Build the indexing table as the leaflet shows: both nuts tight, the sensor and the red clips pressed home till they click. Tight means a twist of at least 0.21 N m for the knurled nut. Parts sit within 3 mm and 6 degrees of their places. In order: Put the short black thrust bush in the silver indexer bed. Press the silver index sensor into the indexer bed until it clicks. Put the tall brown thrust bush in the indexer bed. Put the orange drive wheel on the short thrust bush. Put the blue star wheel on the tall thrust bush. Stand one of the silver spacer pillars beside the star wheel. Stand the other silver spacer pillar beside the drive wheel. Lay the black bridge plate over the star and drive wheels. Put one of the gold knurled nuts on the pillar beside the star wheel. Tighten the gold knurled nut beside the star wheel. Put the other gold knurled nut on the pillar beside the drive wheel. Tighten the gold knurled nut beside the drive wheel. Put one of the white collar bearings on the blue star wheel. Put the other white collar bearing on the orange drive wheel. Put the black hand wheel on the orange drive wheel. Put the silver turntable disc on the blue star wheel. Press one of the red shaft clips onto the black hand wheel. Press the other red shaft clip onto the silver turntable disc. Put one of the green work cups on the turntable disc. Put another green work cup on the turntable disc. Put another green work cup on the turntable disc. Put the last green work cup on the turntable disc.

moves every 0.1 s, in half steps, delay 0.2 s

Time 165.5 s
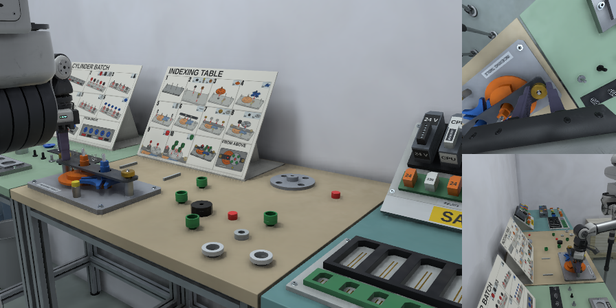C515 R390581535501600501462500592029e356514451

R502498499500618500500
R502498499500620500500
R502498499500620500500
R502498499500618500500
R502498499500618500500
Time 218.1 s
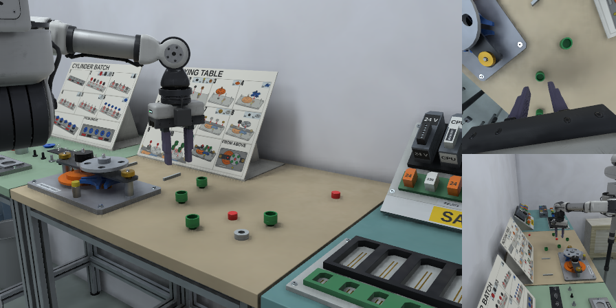C515 R473572487500600500588500547036e384501471

R618514506
R618514508
R618516508
R619516510
R618514511
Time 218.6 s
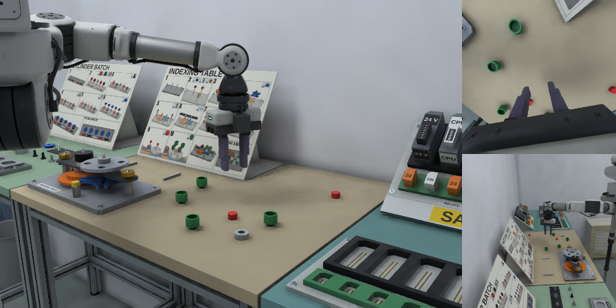C515 R503575488501600500588499548036e413505481

R618514511
R618514511502498499500
R616518512
R613522511
R599526510
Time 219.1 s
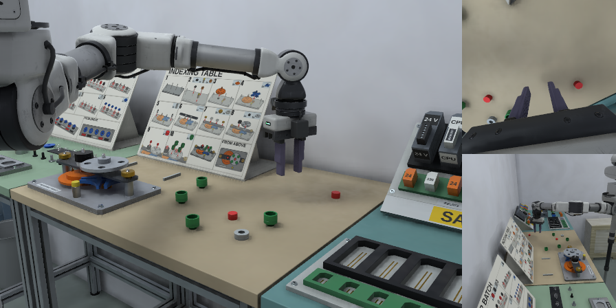C515 R534579490501600499588500548036e444510481

R580530508
R551530506
R528526505
R509514504
R502506504500500500500
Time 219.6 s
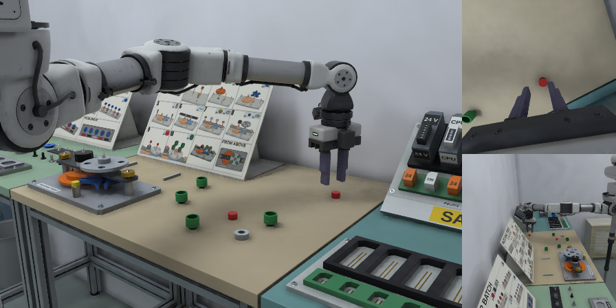C515 R556586491501600500587500548036e468518474

hold
hold
R500506500
R501514502
R501524502
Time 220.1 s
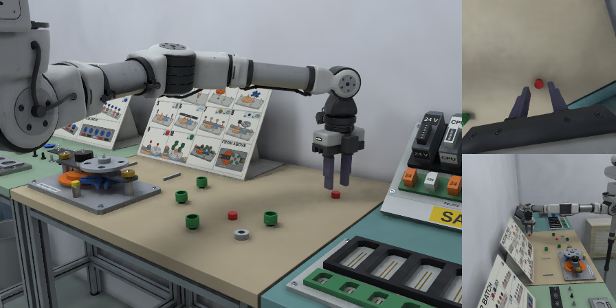C515 R558588492501600500587499548036e470519473

R498526501
R499522498
R500514500
hold
hold
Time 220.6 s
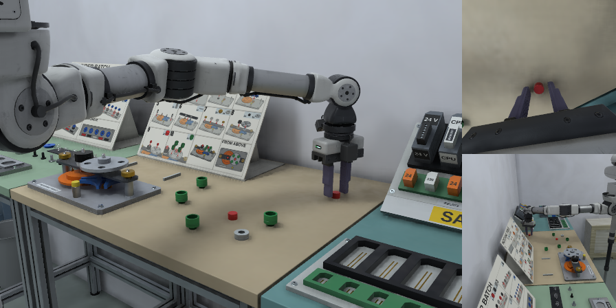C515 R558593492501600500587499548036e470522473

hold
R500500500500500500474
hold
hold
hold
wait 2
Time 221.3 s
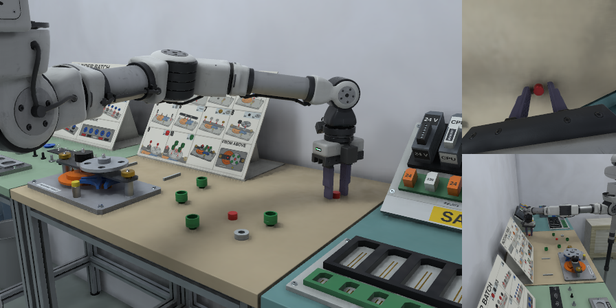C515 R558594492501600500587499548027e470522473

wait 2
R494484501
R481468503
R448456510
R417460516
R395466521
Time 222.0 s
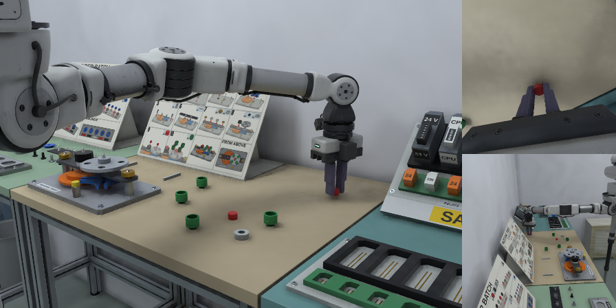C515 R556591492501600500588499548019e468520474

R389474522
R385478522
R385480522
R382482522
R384482521
